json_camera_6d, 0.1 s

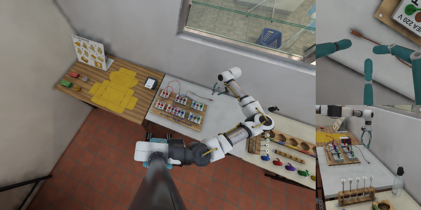R 540 -115 1044, 3 37 93, -93 -33 16, 34, tips 0 -40 200, 14 8 200, -13 8 200. Base. Camera 1111, -1 -36 -93
{"arm": {"position": [0.540, -0.115, 1.044], "rotation": [-0.369, 0.866, -0.338, -0.929, -0.334, 0.160], "gripper": 0.034, "thumb": [0.000, -0.040, 0.200], "index": [0.014, 0.008, 0.200], "middle": [-0.013, 0.008, 0.200]}, "base": [0.000, 0.000, 0.000]}

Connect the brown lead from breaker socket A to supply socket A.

{"arm": {"position": [0.562, -0.093, 1.105], "rotation": [-0.257, 0.901, -0.349, -0.966, -0.225, 0.130], "gripper": 0.034, "thumb": [0.000, -0.040, 0.200], "index": [0.013, 0.007, 0.200], "middle": [-0.013, 0.008, 0.200]}, "base": [0.000, 0.000, 0.000]}
